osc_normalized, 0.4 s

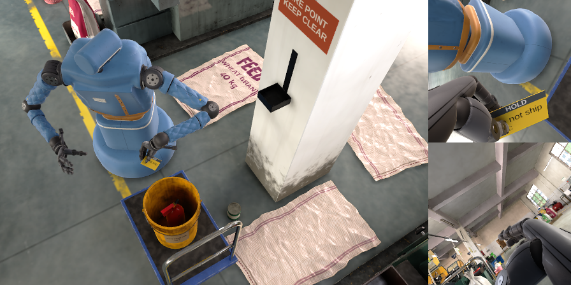R 551 -99 695, 26 97 4, 89 -25 39, 96, tips 17 -13 122, 29 106 123, 6 107 125, -18 107 121. L 465 214 589, 46 -35 -82, 85 43 30, 0, tips 17 -39 123, 24 -50 125, 6 -50 124, -13 -48 121. Camera 1448 570 2256, -55 0 -83, -4 100 2

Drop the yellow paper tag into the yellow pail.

[0.000, 0.000, 0.000, 0.000, 0.000, 0.000, -1.00, 0.000, 0.000, 0.000, 0.000, 0.000, 0.000, 0.000, 0.000, 0.000, 0.000, 0.000, 0.000, 0.430, 0.184, 0.254, -0.139, 0.319, 0.267, 1.00, 0.000, 0.006, 0.000, 0.000, 0.000, 0.000, 0.000, 0.000, 0.000, 0.000, 0.000, 0.000]
